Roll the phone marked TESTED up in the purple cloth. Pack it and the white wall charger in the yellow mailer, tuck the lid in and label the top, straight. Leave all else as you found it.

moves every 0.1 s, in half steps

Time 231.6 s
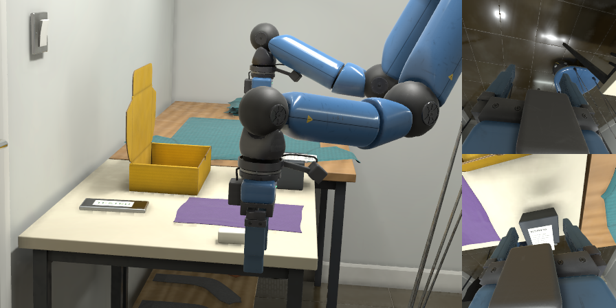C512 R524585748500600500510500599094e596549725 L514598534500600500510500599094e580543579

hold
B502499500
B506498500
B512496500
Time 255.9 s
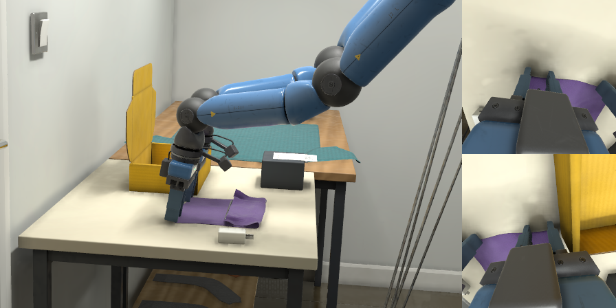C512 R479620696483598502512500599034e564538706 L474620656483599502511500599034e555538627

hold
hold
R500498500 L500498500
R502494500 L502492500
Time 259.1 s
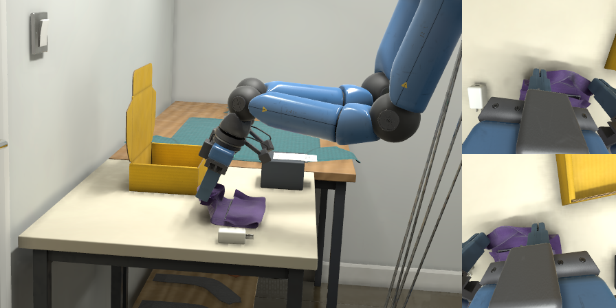C512 R494609690461592500512505599002e593553708 L491609658461592508512496599002e582553618

R552488494503500528500 L552488494503498528500
R553492492504502530500 L552492494504498530500
R552500494504502530500 L552500494504500530500
R552508494503502528500 L552508494505500528500
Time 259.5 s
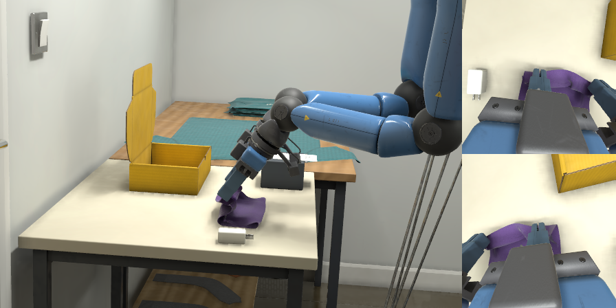C512 R506608689442581503512504599002e614557712 L502608657442581510512496599002e601557609

R550514493503500528500 L552516494505500526500
R548518493503500526500 L548518493503498526500
R542516496502500522500 L540516495502498524500
R532512496501500518524 L532512496503500518524
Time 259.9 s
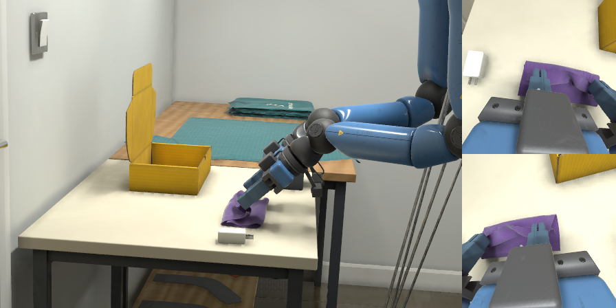C512 R516611688428569505511505599002e629556718 L512611655428569511511495599002e614556600

R518508497 L518508499
L504504501500500502500
R498500500500500500500
L500500500
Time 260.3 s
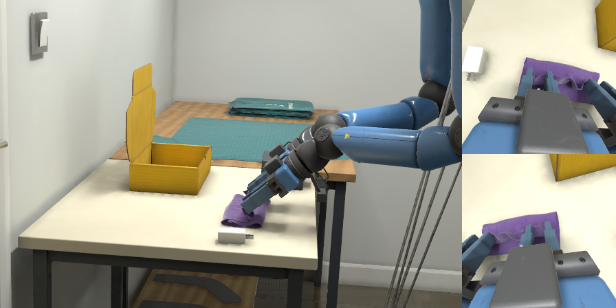C512 R517612688426567505511505599026e631556719 L513612655427567512512495599026e616556598

hold
R504500501 L504500497
R517498503 L515498495
R531494502 L527494491
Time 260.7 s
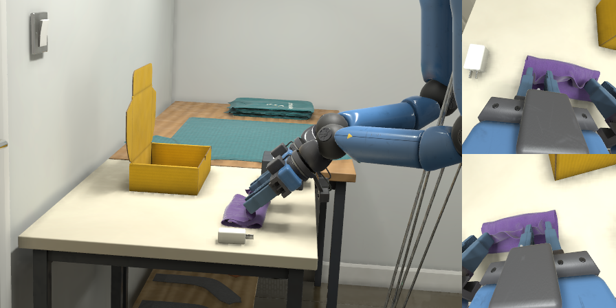C512 R519611688426567505511505599026e632556720 L516612655427567512512495599026e617556597

R536478506 L528482485
R533462504502496498508 L524468475500500498504
R534460475507478493500 L518462454499500492500
R538468440514460485520 L513464430495500487509
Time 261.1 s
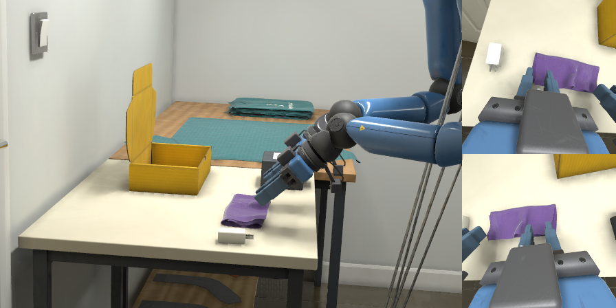C512 R526605686428569501504502600026e638554724 L520606649429569512512495599027e624554592

R541474415519446480500 L510470411494500481500
R542478400520436476532 L510474400496500478505
R538484397521432474500 L511478394496500476500
R528490399522432476520 L512484392495500474506
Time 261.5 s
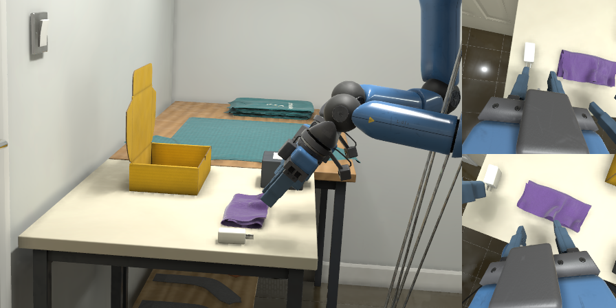C512 R536600664447583482453489588065e633555723 L523599624443581509512497599046e634552598

R520498403520432476500 L510490390493500475500
R512504404521432474511 L510496388493500475505
R503508406521432474500 L512504388493498475500
R495512409521432474509 L512510388493498475505
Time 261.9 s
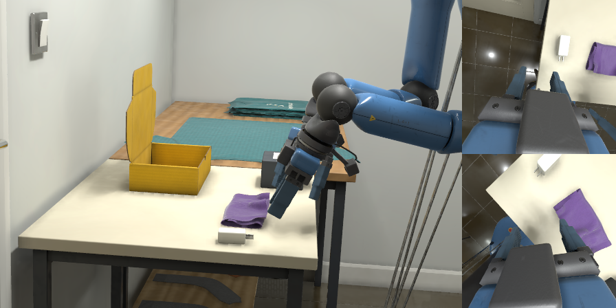C512 R539601643475594476414491551087e616557711 L526599600459591506511499599056e630554609

R489516421520438476500 L511514394495500474500
R485518434517448481504 L511516404496500476500
R487514452512462486500 L508516425495498483500
R491508471506476491500 L507512450496498489500
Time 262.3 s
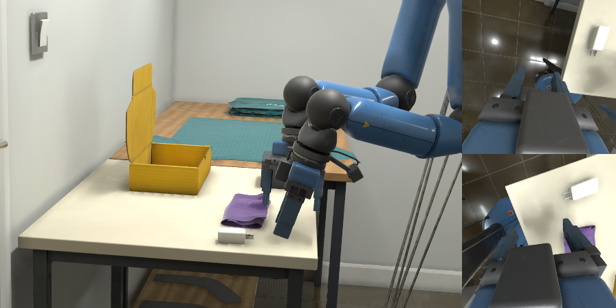C512 R536605630495598482402498519094e598553695 L528601583471596504511499599057e618556611

R496504489503488495500 L503506475497500493500
R500500498
hold
hold
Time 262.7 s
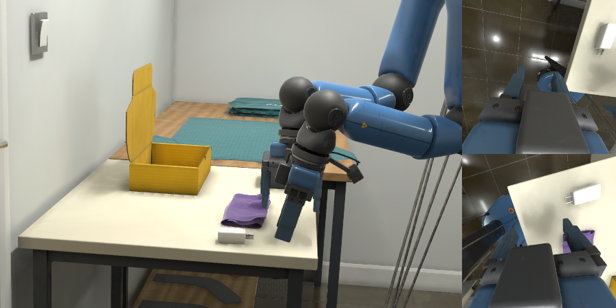C512 R535605629498598483401500514094e596551692 L528602580474597503512500599057e616556610

hold
B504494500
B511483501
B520471502
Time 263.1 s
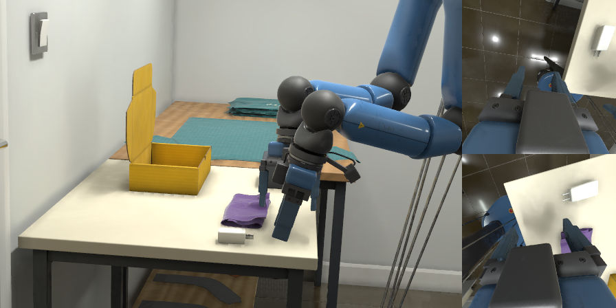C512 R534605632498599483401500514094e594552696 L527602583474597504511499599057e614556614

B527462503
B531455503
B533451504
B533452504
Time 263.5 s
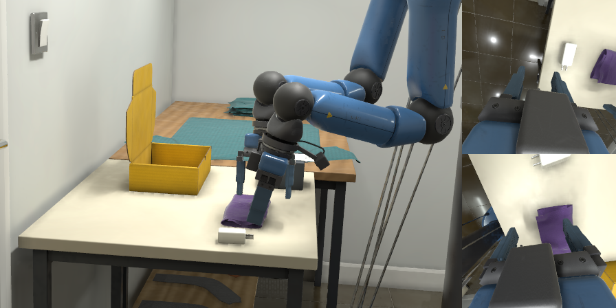C512 R521605655498598482401500513094e583552716 L515602606475597502510500599057e604556634

B530456503
L503500495 B526463502
B520471502
B513482502
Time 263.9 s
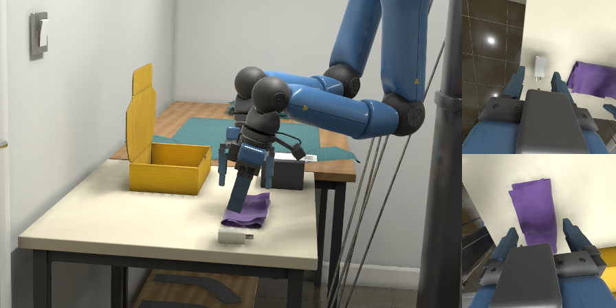C512 R512605671498598482401501512094e573552734 L506602622475597502509500600057e594556652

B505493501
hold
hold
hold
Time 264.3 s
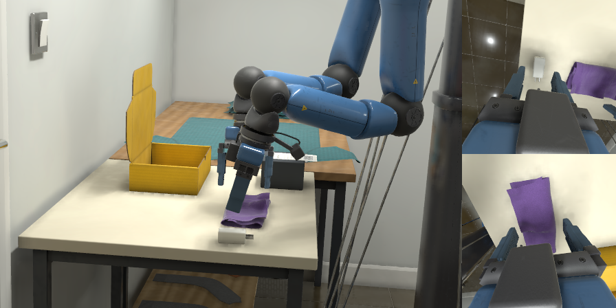C512 R513605670498599483401500512094e572552736 L507602621474597503509500600057e593556654

hold
hold
R499522506500498500500 L495522507500496500500 B500500500
R505544503500496500500 L497546505500494500500
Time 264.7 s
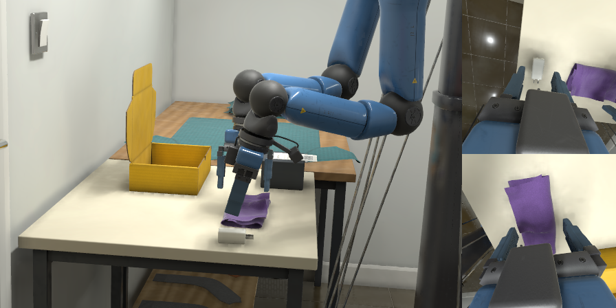C512 R512609671499598483401500511094e572552736 L506606622474597502507500600057e593556654

R508554499500496500500 L496560501500494500500
R506554497500496500500 L496564501500492500500
R502546500 L494552503
R498532500 L494534503
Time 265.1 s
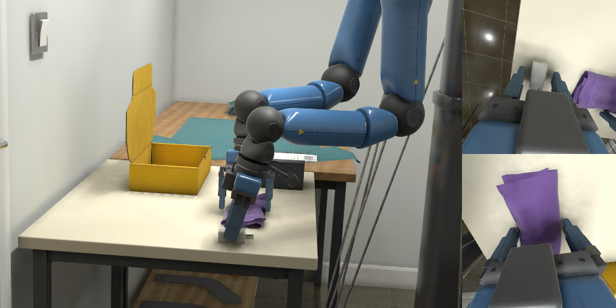C512 R514619671499599483400501508094e572552735 L505618622475597501503500600057e593556653

R500516502 L496516503
hold
R502500500 L502500500
R500502500500500502470 L502500498500500500464
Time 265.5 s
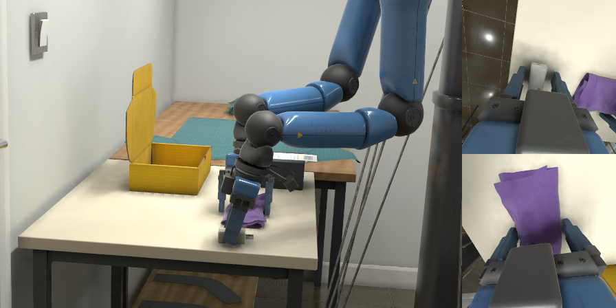C512 R514621671499598483400501508094e572552735 L505619623474597501503500600057e593556653

hold
R500502500
hold
hold
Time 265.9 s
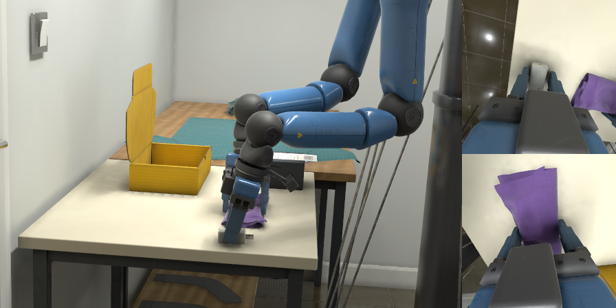C512 R513620671499598483400500508076e572551735 L505620623475597501503500600034e593556653

hold
hold
hold
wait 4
R500480500 L500480500
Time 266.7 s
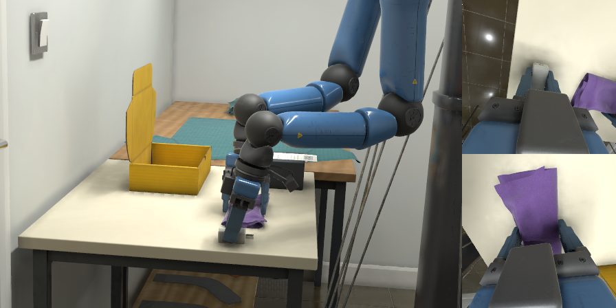C512 R514620671499599483400500508076e572552735 L505619623475597501503500600029e593556653

R499458504 L499460504500502500500
R493440528 L493448518500514500500
R484432556 L484446536500528500500
R477444584 L473454554500542500500
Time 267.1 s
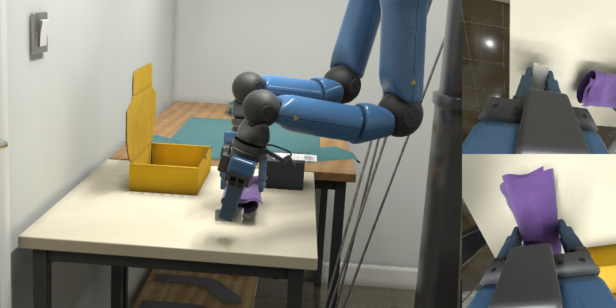C512 R511607679498598482400500508076e574553739 L502608628475597504518500598029e593557653

R471462603 L466464569500554500500
R464470611 L462472578500562500500
R459470609 L460476581500566500500
R457470608 L462478580502568500500
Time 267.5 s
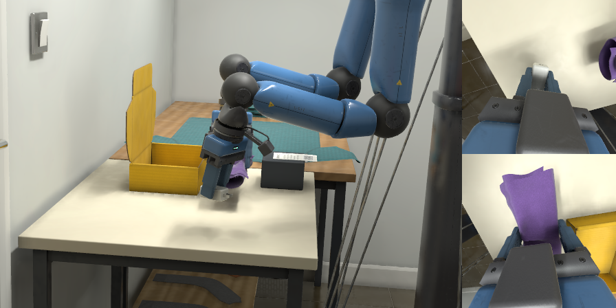C512 R503600703498598482400500508076e575555747 L494602645480597515562501579029e585557650

R455470606 L464478580502566500500
R449472605 L462476580502566500500
R442474602500502500500 L462476580502566500500
R433476596 L464478578502566500500
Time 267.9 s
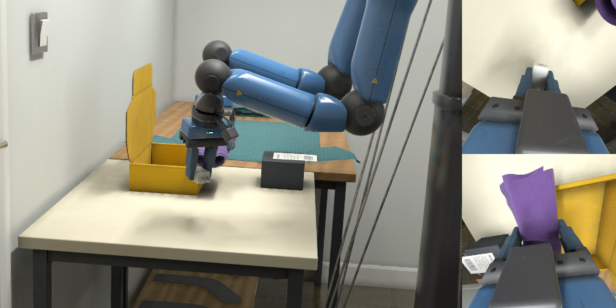C512 R491594726498598482400500509076e570554751 L485597663490597524593500538029e571556649

R423478590 L467478573500562500500
R414484571502500500500 L470480567500556500500
R408490550 L474484556502548500500
R423496525 L481486540502536500500
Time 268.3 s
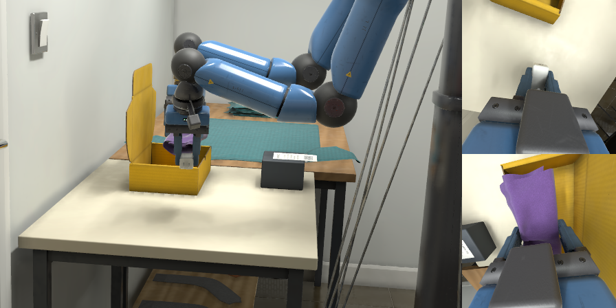C512 R472592741499598482400501509076e553547755 L479593677501597526600499498029e557553652

R446498506 L489490527500522500500
R473498499 L496494513500510502500
hold
L502498500500500500500
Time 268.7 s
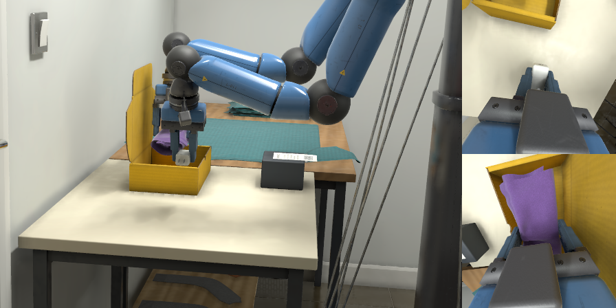C512 R467592741499598482400500509076e547544755 L478592679502597526600500491029e554552654

hold
hold
hold
hold
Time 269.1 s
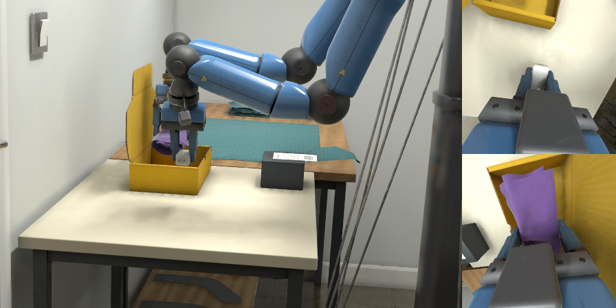C512 R467592741499598482400500509076e547544755 L478593680503597525600500491029e554552654

hold
R502498500
R502510500
R502532500
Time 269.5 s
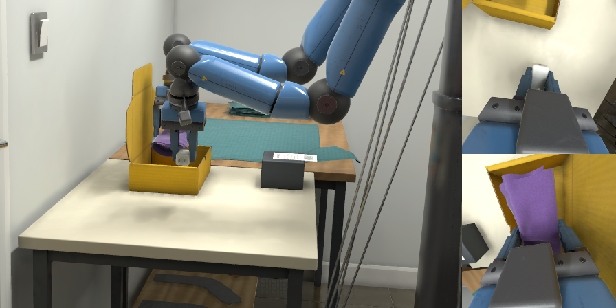C512 R467594741499598482400500509076e547544755 L478592680503597525600500491029e554552654

R502554502
R502570502
R500576502
R500576500
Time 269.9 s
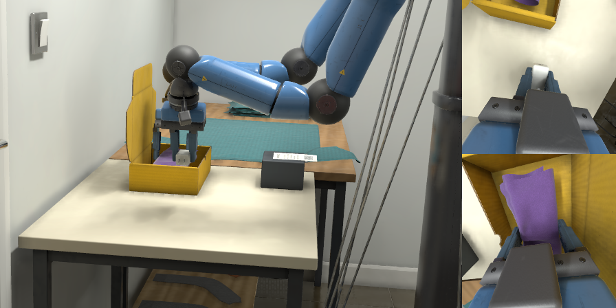C512 R467610741499598482400501509076e547544755 L478593680503597525600500491029e554552654

R500566500
R502550500
R500530500
hold
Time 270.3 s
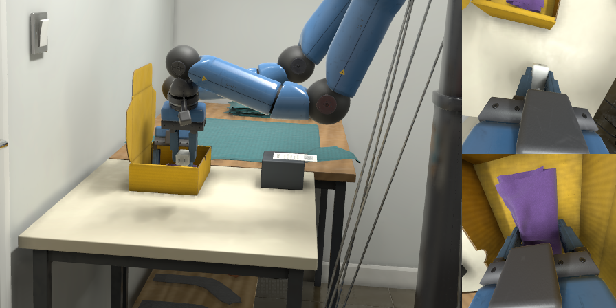C512 R467620741499598482400501509076e545543755 L478593680503597525600500491029e554552654

hold
hold
R502502500500502500512 L496500513
R502500500 L493500528
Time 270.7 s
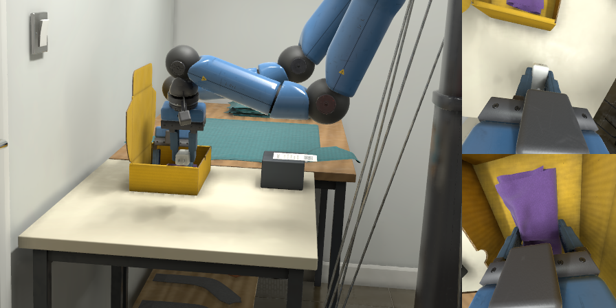C512 R467620741499598483401501510076e545543755 L477593681503597525600500491029e554552654

R500482500 L492500542
R500458500 L490500555
R500434500 L486500566
R501420506 L485500574
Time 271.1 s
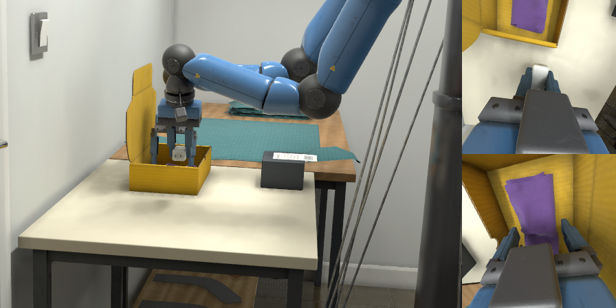C512 R467609741498598483401500510088e547544755 L475593694503597525600499491029e550550658

R499420529498500500500 L484500578
R499426557496500501495 L483500581
R498442586494500499500 L483500583
R498458606492498500490 L483502583
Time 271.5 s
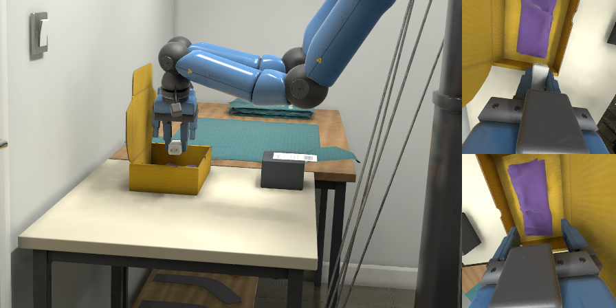C512 R467594755498598479401500510081e548544760 L471593712503597525600499491029e543546666

R497464615490500500500 L484504578
R495464615490500500495 L485508574
R495462613490500502500 L487512570
R492458611490500502493 L487520561
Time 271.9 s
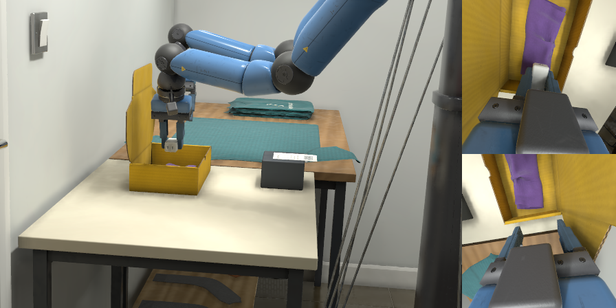C512 R466586781497596471400500510067e543540772 L467596729503597525600499491029e537540675

R488454608488500500500 L492534542
R483450603484500501485 L494544523
R472440589478500502500 L498550509
R457434561474500503487 L499548504
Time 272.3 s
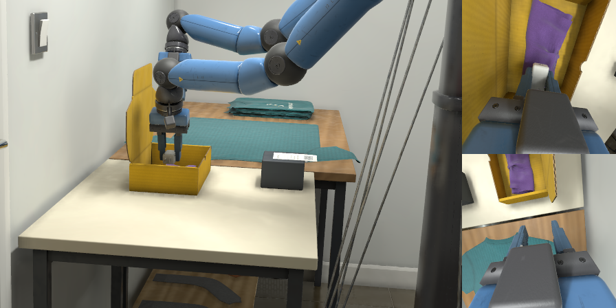C512 R460574802496590457400500510044e534527788 L466606733503597525600499491029e533535679

R450444495474500503500 L500546500
R451460434476500502497 L500538498
R465478423484500501500 L500528498
R479488443490502502500 L502520498
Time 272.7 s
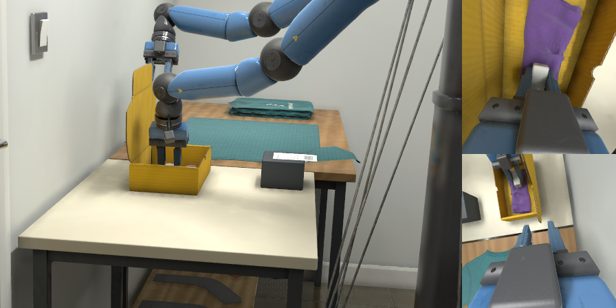C512 R451567791495583444400501510036e526516790 L466614734503597525600500491029e531533680

R492496471 L502510498
R499498494
hold
hold
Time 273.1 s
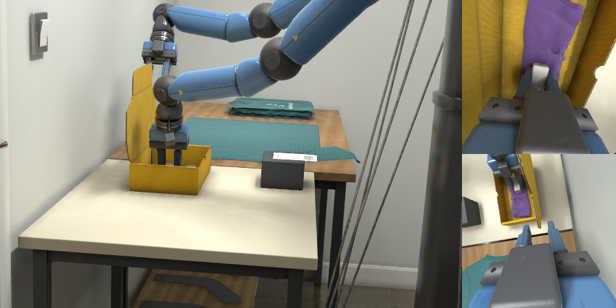C512 R450566789494582443401500510036e526517789 L466615733503597525600500491029e530533680

L500500500500500500519
hold
hold
hold
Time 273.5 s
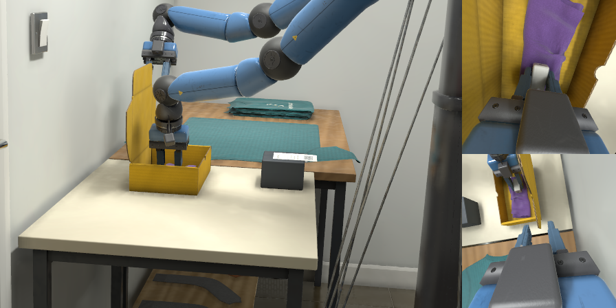C512 R450566789494582443401500510036e526517789 L466615733503597525600500491040e530533681

hold
hold
L500496500
L500478500
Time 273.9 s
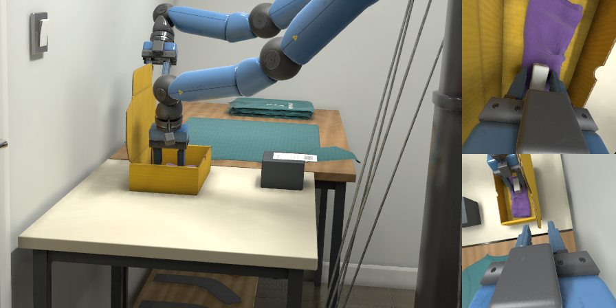C512 R450566789494582443401500510036e526517789 L466614734503597525600500491048e530533681

L502456498
L500430492502500500500
L499410484506500499500
L496398470510500498500
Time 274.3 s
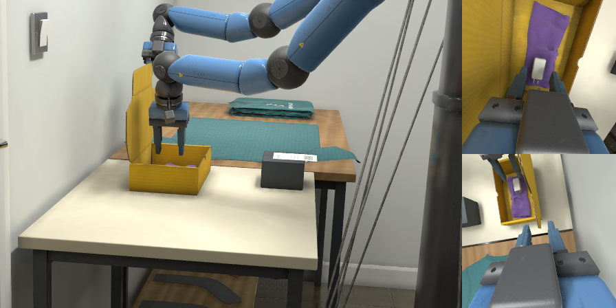C512 R450566789494582443401500510036e526517789 L466598731503596528600500491048e534537677

L496392456514500497497
L492390447516502497500
L487392443516502497500
L481396441518500497500
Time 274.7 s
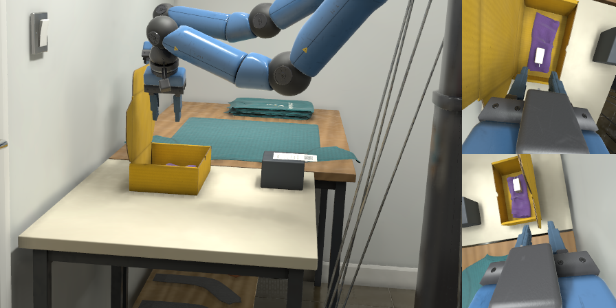C512 R450566789494582443401500510036e526517789 L464574719504592539600500491045e534540670

L472400438520500498495
L456414431520500498500
L442438428520500496497
L427486436518500497500
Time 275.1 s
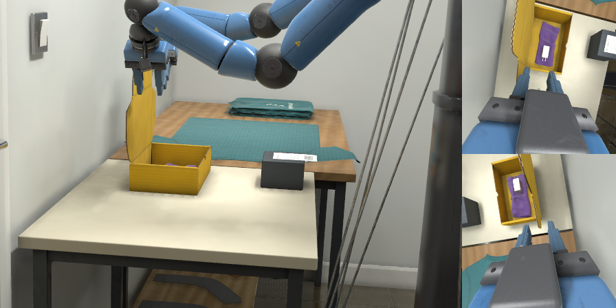C512 R450566789494582443401500510036e526517789 L453558704505585553600500491037e526535661

R500500498 L422528452512500500500
L440544471506500499500
L463538487502500500500
L483522497
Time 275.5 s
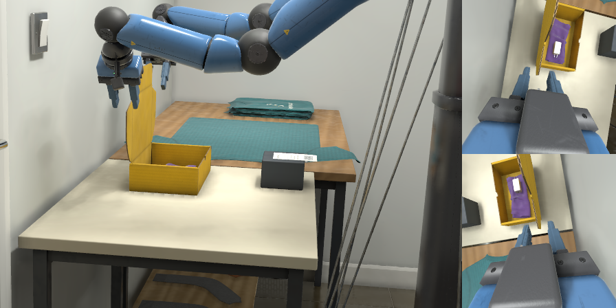C512 R450567789494582443401500510036e526517789 L441566699506582557600499490037e517527657

hold
hold
hold
R499510492 L501512508
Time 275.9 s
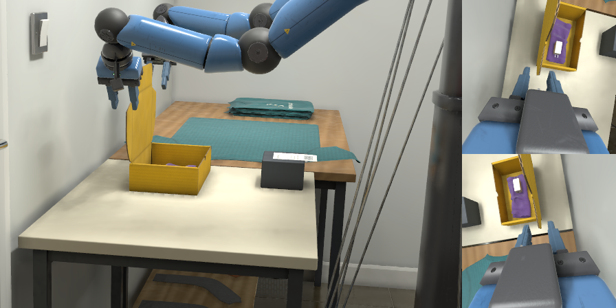C512 R450566789494582443401500510036e526517789 L441566699506582557600500490037e517527657

R497522486 L501524516
R498532480 L502532524
R498534478 L501534526
R500530480 L502530524
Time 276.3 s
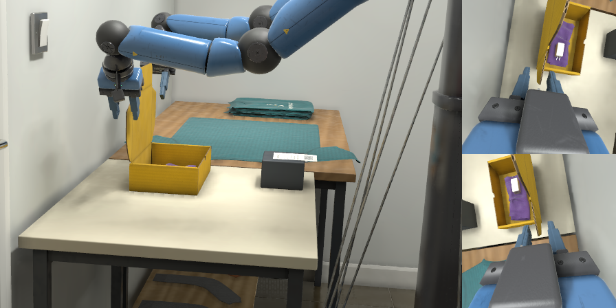C512 R450574785494582443401500510036e526518787 L441574704506582556600499490037e517527659

R501524484500500500472 L501524518500500500471
R500516490 L502514512
R499506496
R500500498 L500500502
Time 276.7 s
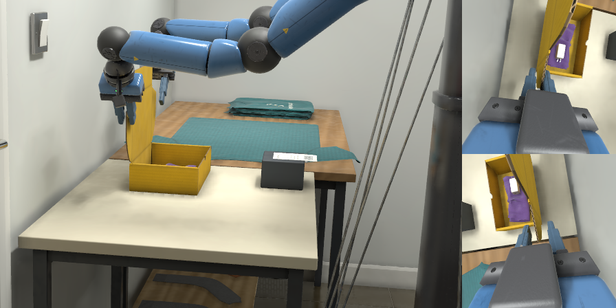C512 R450576783495582443401500510028e526519786 L442576706506582556600499490009e517527660

L500502500
R504500499500508500500 L502502500500492500497
R504500499502518500500 L506502499498482500500
R508500499504532499500 L510502500496468501500
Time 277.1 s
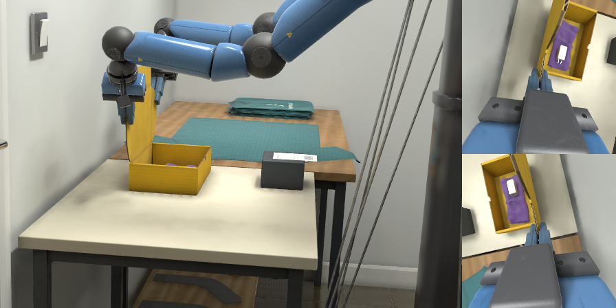C512 R450577783489582444402500520007e529523784 L442576706500583556600500500007e520530660

R509500496506546499500 L513502502496454501500
R513500493506558499500 L515502503494442499500
R515500491506568497500 L517502505491432498500
R516500489505576495497 L518502509491424496500
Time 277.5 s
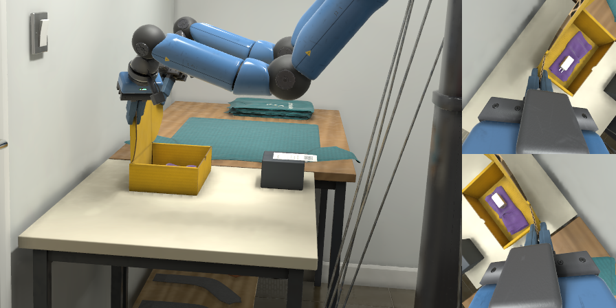C512 R453577782468585459421500562008e543538778 L445576706477585547589500545007e533541661

R515500485507580493507 L518502511491420496500
R515502483505582493500 L519502513493420497500
R517504483504580497500 L521504514494420499500
R521506482502578502500 L527508515498422502500
